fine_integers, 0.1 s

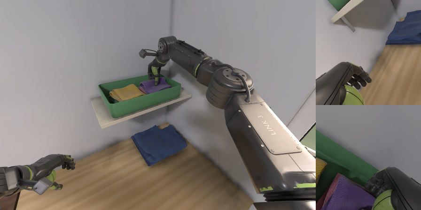R 728 -204 1212, 6 1 -100, 99 13 6, 42, tips 16 18 124, 21 76 126, 4 75 125, -12 73 122, -28 76 109. L 445 220 1000, 9 -4 -99, -93 35 -10, 50, tips 15 -14 125, 21 -80 126, 4 -79 125, -13 -80 122, -28 -82 109. Base. Head -18 32. Camera 110 -27 1462, 80 -26 -53, -31 -95 0
72815,-20357,121241,20432,23294,707,4211,1555,1837,12449,2099,7550,12556,394,7546,12524,-1225,7310,12151,-2801,7649,10941,44509,22042,100005,-17620,25321,-1318,5041,1489,-1414,12460,2097,-7980,12581,410,-7931,12540,-1276,-7986,12172,-2779,-8202,10907,0,0,0,-3144,5592

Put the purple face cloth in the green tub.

73047,-20247,121354,20468,23275,850,4491,1555,1737,12449,2069,7645,12560,396,7670,12495,-1272,7636,12109,-2774,7768,10918,44501,22040,100015,-17622,25320,-1326,5051,1474,-1428,12460,2047,-8030,12496,363,-7940,12544,-1234,-8032,12204,-2775,-8225,10921,-19,8,0,-3135,5610
